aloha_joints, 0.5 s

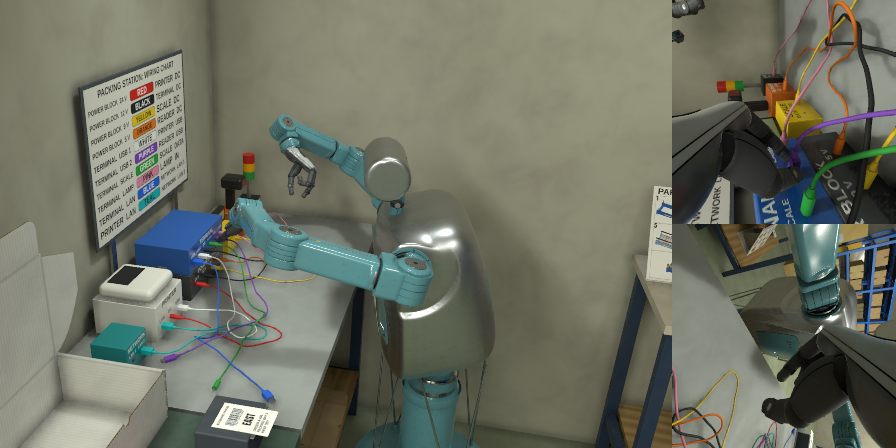R joints 124 71 -80 89 151 -115 -126, 426 -325 215, 20 54 -82, -94 35 0, 15, tips 15 26 124, 15 68 125, 6 44 74. L joints 120 0 -99 71 92 -29 -41, 641 -175 120, 68 -20 -70, 24 97 -4, 2, tips 16 -35 123, 16 -59 125, 6 -45 64. Torso joints 142. Base. Camera 304 1677 974, 0 -92 -40, -100 -2 4
[2.089, 0.002, -1.736, 1.241, 1.600, -0.504, -0.721, 0.02, 0.016, -0.035, 0.123, 0.016, -0.059, 0.125, 0.006, -0.045, 0.064, 2.167, 1.231, -1.401, 1.554, 2.628, -2.006, -2.201, 0.15, 0.015, 0.026, 0.124, 0.015, 0.068, 0.125, 0.006, 0.044, 0.074, 0.142, 0.000, 0.000, 0.000]

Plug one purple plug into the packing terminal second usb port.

[2.008, -0.016, -1.629, 1.115, 1.747, -0.579, -1.023, 0.00, 0.020, -0.071, 0.104, 0.023, -0.023, 0.104, 0.006, -0.045, 0.063, 2.166, 1.228, -1.402, 1.549, 2.627, -2.007, -2.203, 0.16, 0.015, 0.026, 0.124, 0.015, 0.067, 0.125, 0.006, 0.044, 0.074, 0.142, 0.000, 0.000, 0.000]
